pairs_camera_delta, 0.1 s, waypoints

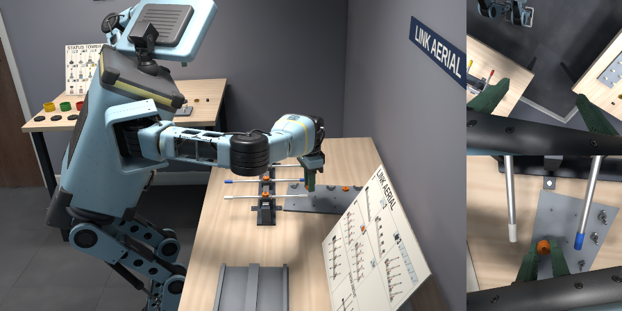R 246 97 1475, 8 88 46, -22 -43 87, 19. L -209 -387 1854, 7 89 46, -27 -43 86, 110. Base. Camera 1628, -7 -89 -46

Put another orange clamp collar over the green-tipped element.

R: position x=-29 y=-36 z=+23 rotation rx=+0.1 ry=+3.8 rz=+2.6 grip=-19 | L: position x=+0 y=+1 z=+1 | base forward=+1 left=+0 turn_left=+0.0
